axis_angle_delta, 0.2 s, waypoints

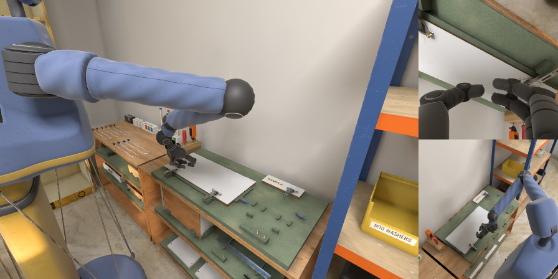R 602 -79 133, 52 15 -84, -54 82 -19, 13, tips 0 -19 158, 15 17 160, -15 17 160. Base. Camera 133 -1009 751, 51 76 -40, 83 -56 -1

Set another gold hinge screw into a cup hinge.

position: 0.4 -4.6 0.2; rotation: 0.41 -0.47 -0.78 11.3; gripper: 1.3; thumb: 0.0 0.0 0.0; index: 0.0 0.0 0.0; middle: 0.0 0.0 -0.1
base: 0.0 0.0 0.0
